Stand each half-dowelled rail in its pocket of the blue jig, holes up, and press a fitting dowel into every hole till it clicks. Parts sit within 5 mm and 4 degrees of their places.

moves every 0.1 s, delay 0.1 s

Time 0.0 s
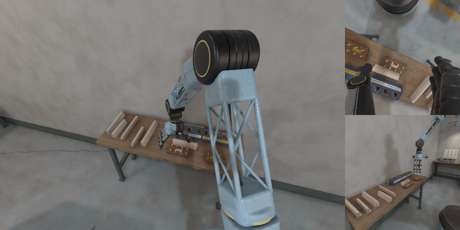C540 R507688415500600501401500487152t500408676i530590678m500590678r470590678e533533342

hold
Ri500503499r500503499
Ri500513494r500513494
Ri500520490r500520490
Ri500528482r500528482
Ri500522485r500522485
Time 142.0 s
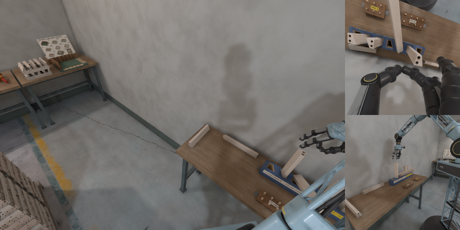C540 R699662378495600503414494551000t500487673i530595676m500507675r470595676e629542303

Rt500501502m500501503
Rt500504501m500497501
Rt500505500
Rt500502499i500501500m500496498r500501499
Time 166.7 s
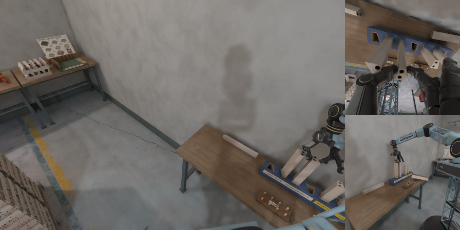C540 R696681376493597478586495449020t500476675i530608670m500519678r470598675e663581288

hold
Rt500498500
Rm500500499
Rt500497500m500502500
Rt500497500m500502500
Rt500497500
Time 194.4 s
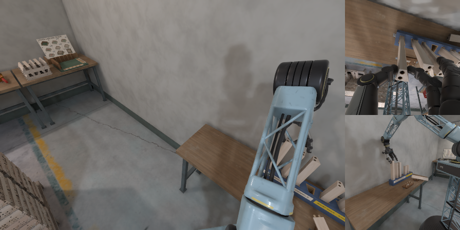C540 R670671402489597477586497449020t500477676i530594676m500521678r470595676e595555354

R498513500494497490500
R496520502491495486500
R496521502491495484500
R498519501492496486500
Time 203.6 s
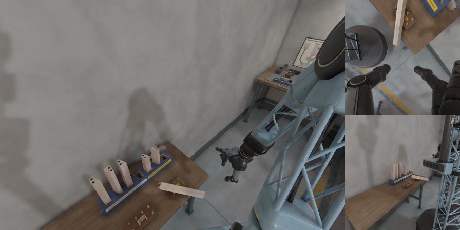C540 R576694367474596511501489599061t500457675i530625657m500541678r470625657e584521315

R495523494506500511500e560526500
R495523494506499512500e563531498
R495524494507499512500e568537494
R495525494507499513500e570543491
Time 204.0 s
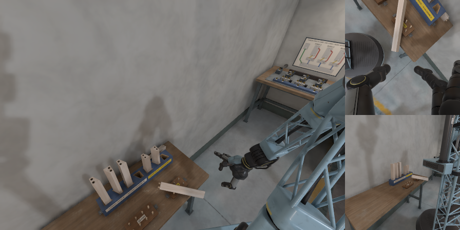C540 R573705364458589519502480598061t500457675i530625657m500541678r470625657e612534316

R494526493507500513500e570548489
R494526493507500513500e566552488
R494527493507500513500e561556487
R494528493508499513500e554558489
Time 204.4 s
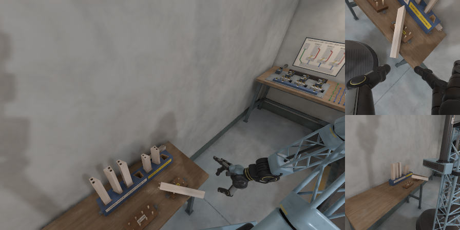C540 R571716362443578526505472596061t500457675i530625657m500541678r470625657e638555312

R493529493508499513500e547559492
R493529493508500513500e539558497
R493531493508500514500e533560502
R493533493508500515500e527563508
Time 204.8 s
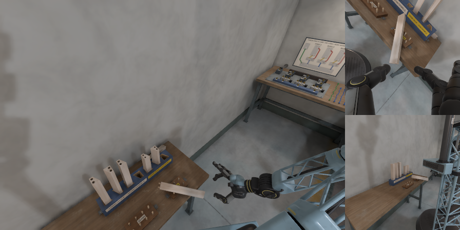C540 R568726360431565532509464593061t500457675i530625657m500541678r470625657e651572310

R492535492508499515500e522566512
R492534491508499515500e519566510
R492532492508500514500e517566504
R492527496506500510500e515556495
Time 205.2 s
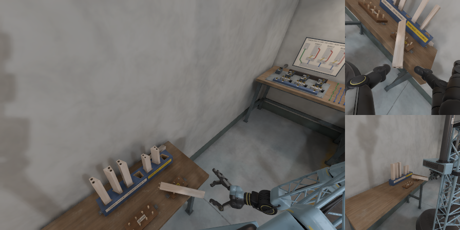C540 R564741356418543538518455588061t500457675i530625657m500541678r470625657e663605314

R492520502503500505500e511539492
R493512505e505521496
R495507504
hold
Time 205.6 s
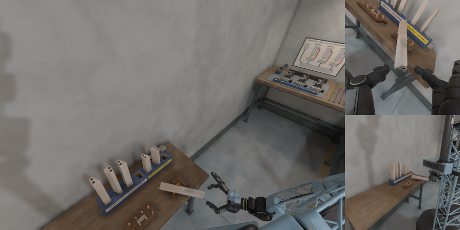C540 R561746357416537539520454586061t500457675i530625657m500541678r470625657e665616313

R500501501
hold
hold
R499500500
R494504501
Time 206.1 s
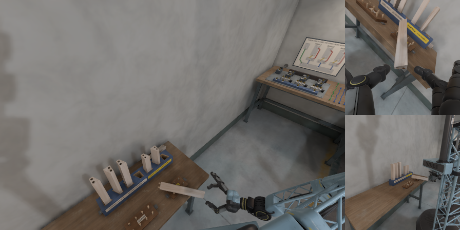C540 R561747357416538539519454587061t500457675i530625657m500541678r470625657e665617313

R487508503501501499500
R482511506
R481510507501501499500
R483508508
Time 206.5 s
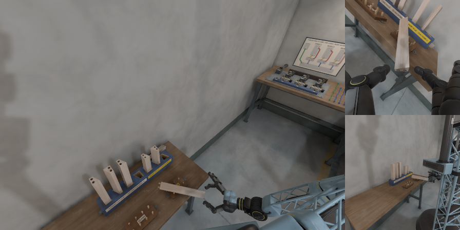C540 R556750359417538540520453586061t500457675i530625657m500541678r470625657e666625313

R487506506
R490505505
R491504504
hold
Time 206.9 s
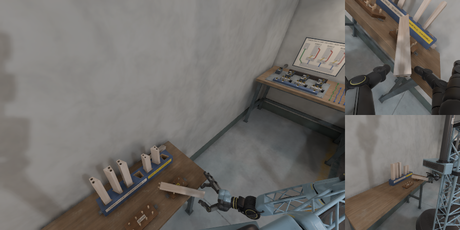C540 R551753362417538540520453586061t500457675i530625657m500541678r470625657e666630313

R498500501
hold
Rt500501500m500499500
Rt500504500m500495500
hold
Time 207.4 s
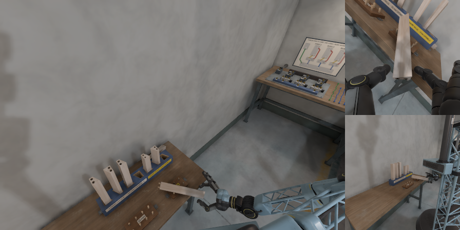C540 R550753362417538541520452586061t500457675i530625657m500541678r470625657e666630313

Rt500504500m500495500
Rt500504500m500495500
Rt500504500m500495500
Rt500504500m500495500
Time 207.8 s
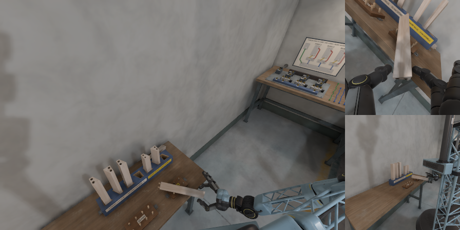C540 R550753362417538541520452586049t500462675i530625657m500534678r470625657e666630313

Rt500504500m500495500
Rt500504500m500495500
Rt500504500m500495500
Rt500501500m500495500
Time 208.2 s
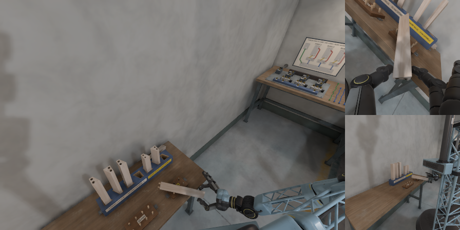C540 R550753362417538541520452586041t500465676i530625657m500529678r470625657e666630313

Rt500502500i500499501m500496499r500499501
Rt500508498i500496504m500488496r500494505
Rt500514496i500493506m500481493r500493506
Rt500515496i500492507m500480493r500493506
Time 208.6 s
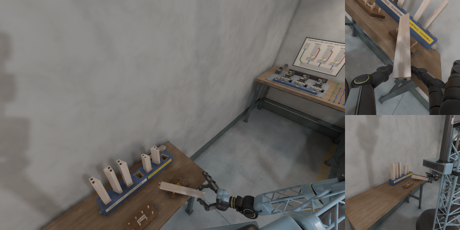C540 R550753362417538541520452586038t500466676i530621660m500527677r470621660e666630313

Rt500515496i500490508m500479493r500492506
Ri500492506r500492506
Rr500492506
Ri500496503r500492505
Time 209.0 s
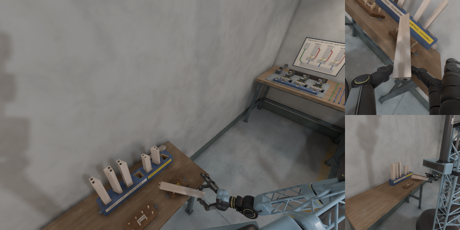C540 R550753362417538541520452586037t500466675i530612668m500527677r470613666e666630313

Ri500497502r500492505
Rr500492505
Rr500492505
hold
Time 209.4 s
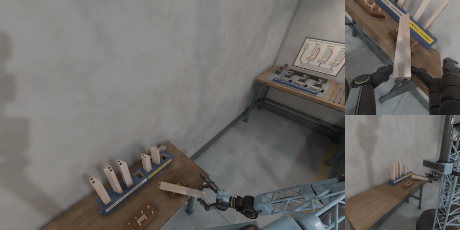C540 R550753362417538541520452586037t500466675i530608670m500527677r470604672e666630313

hold
R500499500500500499500
R500498500
R501496500499500498500
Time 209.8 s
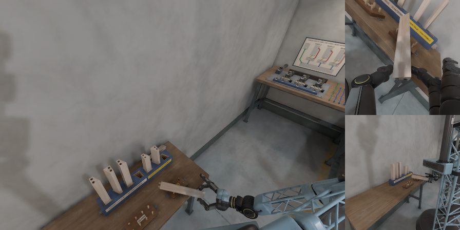C540 R550753362417539541519452586037t500466675i530608670m500527677r470599675e666630312

R501495500499500497500
R501490500498500495500
R501485500497499493500e499473499
R501480501495499490500e497463500
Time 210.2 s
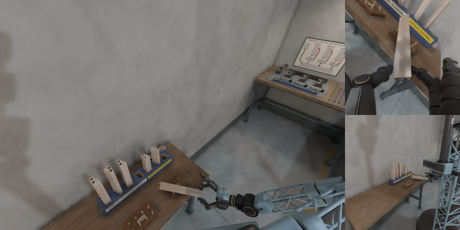C540 R550750362419544540517453587037t500466675i530608670m500527677r470599675e667626312

R500477502492499489500e494458502
R499477501490500489500e490453508
R498477501488500490500e484451515
R497479502487500491500
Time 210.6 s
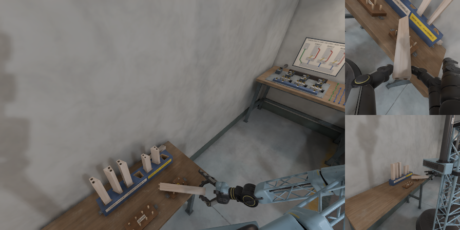C540 R550741362428562531509464593037t500466675i530608670m500527677r470599675e663605314

R497479503487500491500
R496481503488501492500e464447532
R496483502488501493500e456446536
R496484501488501493500e446444540
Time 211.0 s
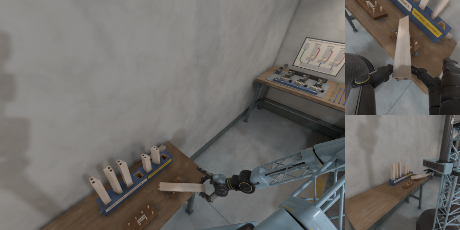C540 R549733363436574520507480598037t500466675i530608670m500527677r470599675e649583327

R495484503489501492500e438443540
R494484503490502492500e434447535
R494484502491502492500e436452527
R493484501492501491500e436456521
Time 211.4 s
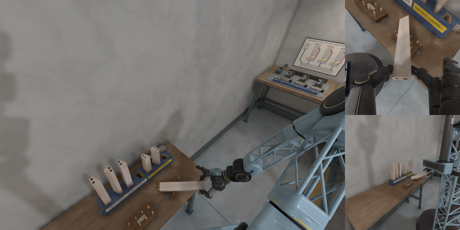C540 R547727364445583511509493599037t500466675i530608670m500527677r470599675e624563340

R492484501493501491500e436459516
R491483501495501490500e438462510
R491483502496501490500e438465506
R491484501497500490500e439468502
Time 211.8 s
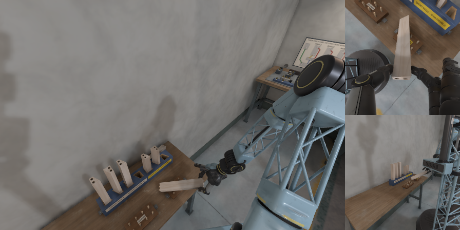C540 R544720365457590505511499599037t500466675i530608670m500527677r470599675e600547344

R490485501497500490500e443472499
R490486500498500491500e446475497
R491487501499500491500e445477496
R492489501499499492500e446481495
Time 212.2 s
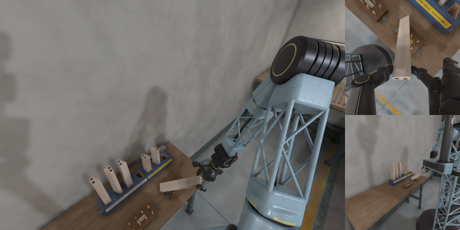C540 R541715365467594503511501599037t500466675i530608670m500527677r470599675e584539343

R492490501499499493500e450484494
R492491500499499493500e453487494
R492491500499500493500e453488492
R492491501499500493500e454489491
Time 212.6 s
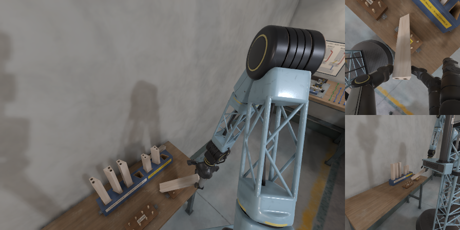C540 R537711365478597502511501599037t500466675i530608670m500527677r470599675e560531340

R492491501499500493500e455490489
R491491501499499493500
R491491501499499494500
R490491501499500494500e461494486
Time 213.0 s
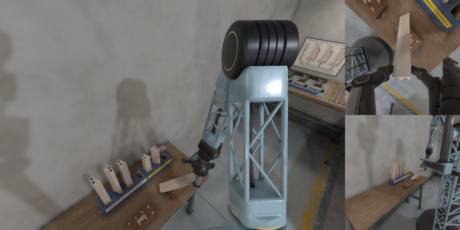C540 R534707366485599501510501599037t500466675i530608670m500527677r470599675e547528337

R491491501499500493500e463495485
R491491501499500493500e463496485
R489491501500500493500
R489491501500500494500
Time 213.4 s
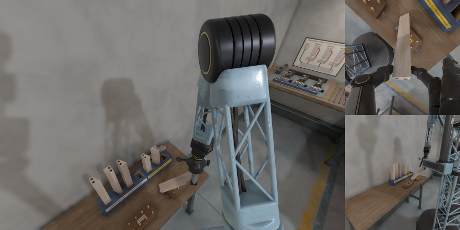C540 R531704366493600500511501599037t500466675i530608670m500527677r470599675e533526331

R489490501499499494500e467498483
R489490501499499493500e470499484
R487491502499500492500e469500483
R485490502499500492500e468501482
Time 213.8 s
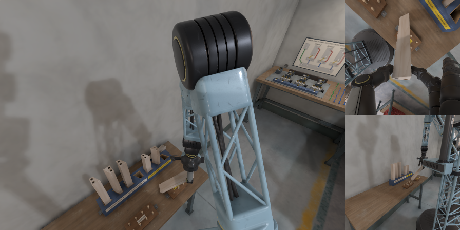C540 R525700367503600499511501599037t500467675i530608670m500527677r470599675e517525322

R484490502499500492500e468502481
R483489502500500491500e470502481
R480489502499500490500e469504481
R475488503499499488500e468506482
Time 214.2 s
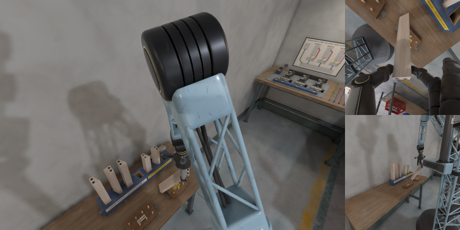C540 R519695368515599497511501599037t500467675i530608670m500527677r470599675e505525315

R471487504499499486500e468508483
R467487504499500485500e464511484
R465489504498500485500e460516486
R463491504498500487500
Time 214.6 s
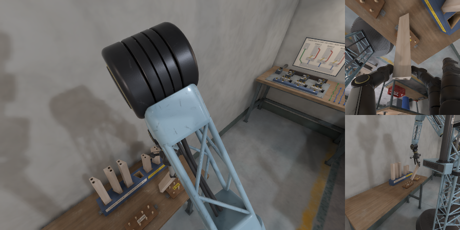C540 R508690369531595496511501599037t500467675i530608670m500527677r470599675e495527309

R464492504499500490500
R466494504500500493500
R471496504
R478498503
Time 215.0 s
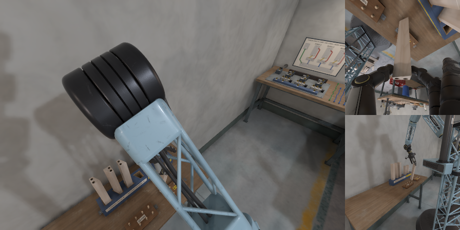C540 R493687371544590495511500599037t500467675i530608670m500527677r470599675e481534305

R487497501
R495494500
R499490500
R501486500
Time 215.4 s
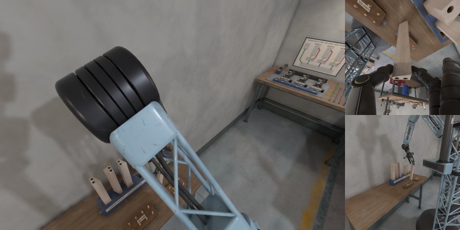C540 R489685371544590495511500599037t500467675i530608670m500527677r470599675e480535304

R501486500
R500488500
R500491501
R500494500
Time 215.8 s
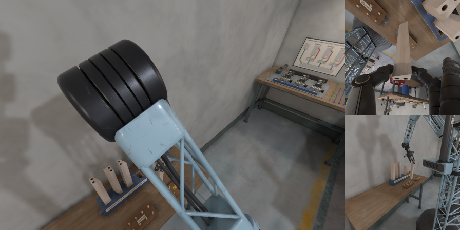C540 R489680371543590495511500599037t500467675i530608670m500527677r470599675e483532302

R500496500
hold
hold
hold
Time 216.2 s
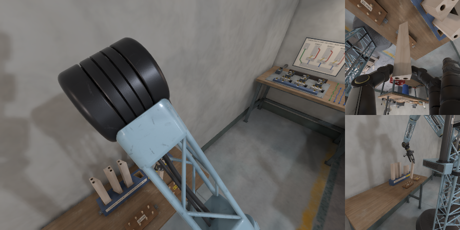C540 R489679371544590495511500599037t500467675i530608670m500527677r470599675e484531301

R500498500
R500495500
R500491500
R500488500499499500500
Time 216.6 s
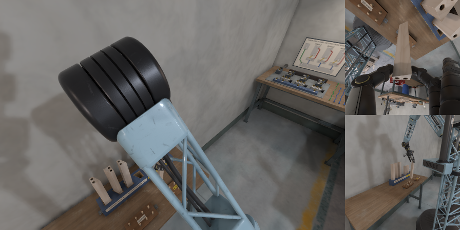C540 R489677371544590495511500599037t500467675i530608670m500527677r470599675e485530301

R498487500499498501500
R496487500499497502500
R494488499498495503500
R491490499498492504500
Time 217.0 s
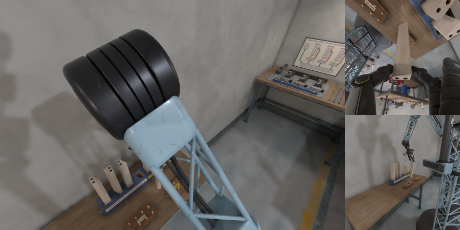C540 R488673371542591495508502600037t500467675i530608670m500527677r470599675e488528300

R489492500497490505500
R487492500497488506500
R486491499497487507500
R485491499497487507500
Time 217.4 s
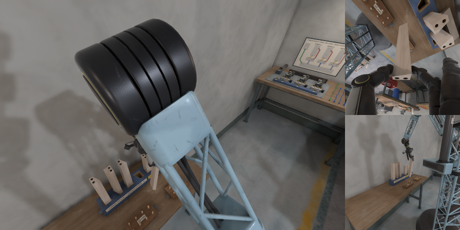C540 R483670371536593497492506600037t500467675i530608670m500527677r470599675e493525298

R485491499497487507500
R485492500498487507500
R485492499498487507500
R485491499498486507500
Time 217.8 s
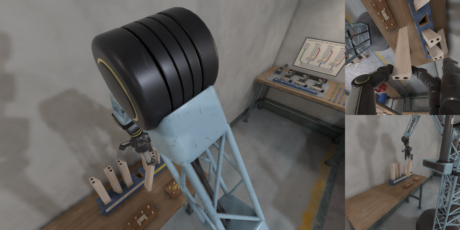C540 R476666371527596501471507595037t500467675i530608670m500527677r470599675e500521297

R485491500498486507500
R485491500499486507500
R484492501500487506500
R483493504500487506500
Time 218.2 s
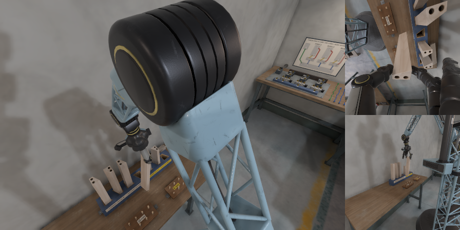C540 R469663371518598504452505587037t500467675i530608670m500527677r470599675e505518296

R481494509500488506500
R480495513500490505500t500515496i500499500m500480494
R479497516500492504500
R479498519500494503500i500498501
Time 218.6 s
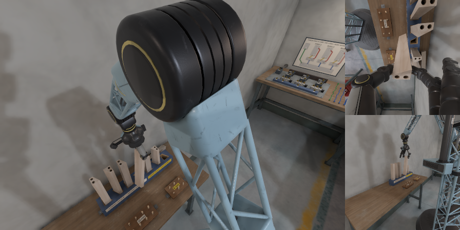C540 R462661375511599506440502580037t500467675i530607671m500527678r470599675e506518298

R480499520500495502500i500495503m500479493
R482499519500496502500
R484499516500497502500
R488499513500497502500
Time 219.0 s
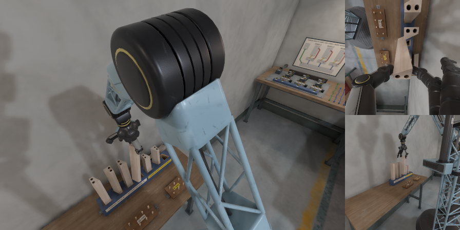C540 R453661383508599506434501575037t500467675i530602673m500528678r470599675e501522304

R493499509e494504503
R496499505
hold
hold
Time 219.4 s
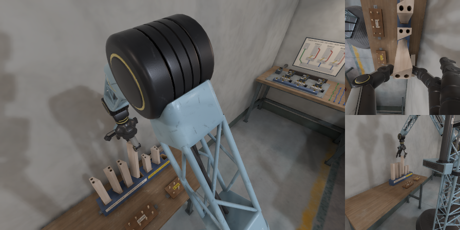C540 R451661386507600507433500574037t500467675i530602674m500528678r470599675e499524305

hold
hold
R500499500501500500500
hold
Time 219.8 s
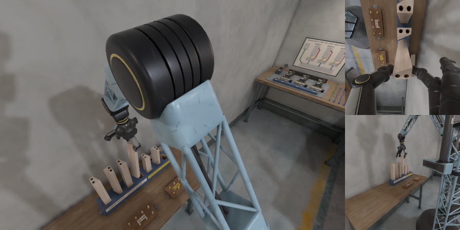C540 R451661386507599507433499574037t500467675i530602674m500528678r470599675e499524305

R499499500502499499500
R498500500503499499500
R498502499504499498500
R499503499504499498500
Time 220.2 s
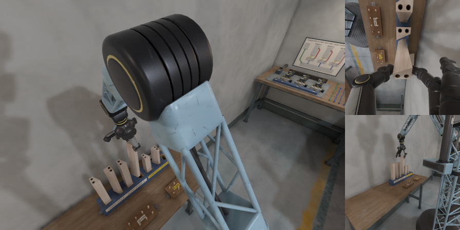C540 R451661386508599510432498574037t500467675i530602674m500528678r470599675e499524304

R499504499503499498500
R498505500503500498500
R499506500
R500507499502500499500
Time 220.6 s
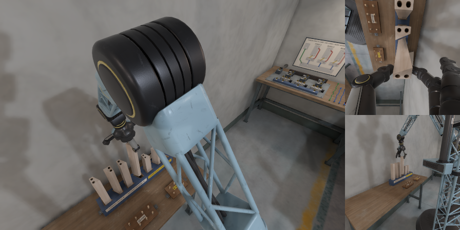C540 R450663386511598515432497573037t500467675i530602674m500528678r470599675e496524302

R501507499
R500506500
R500504500
R500502500
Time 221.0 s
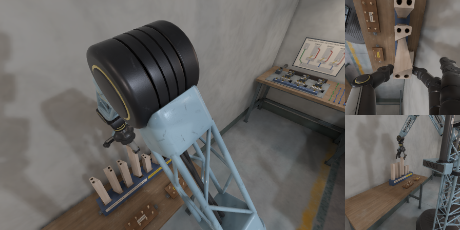C540 R450666386511598516432496573037t500467675i530602674m500528678r470599675e494525302

hold
hold
hold
hold
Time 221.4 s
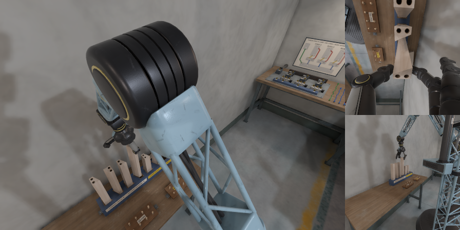C540 R450667386511598516432496573037t500467675i530602674m500528678r470599675e494525302

hold
R501499500
hold
hold
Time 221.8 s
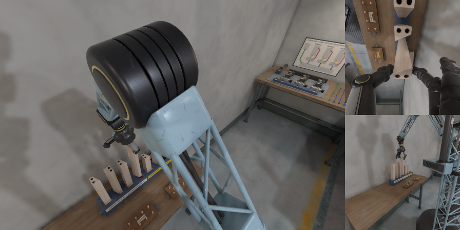C540 R450666386511598516432496573037t500467675i530602674m500528678r470599675e494525302

hold
R502499501
R503500501
R504501502
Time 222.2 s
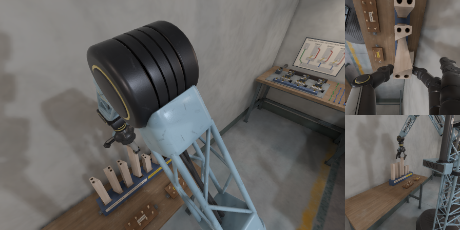C540 R451667386511598516432496573037t500467675i530602674m500528678r470599675e494525303

R504502501
R503503501
R501504500
R500505500
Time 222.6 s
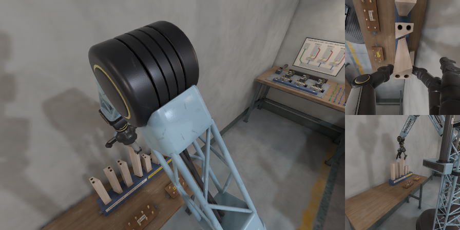C540 R452668386511598516432496573037t500467675i530602674m500528678r470599675e494526303

R500506500
R499506499500501499500
R498505498501501499500
R496505498501500499500
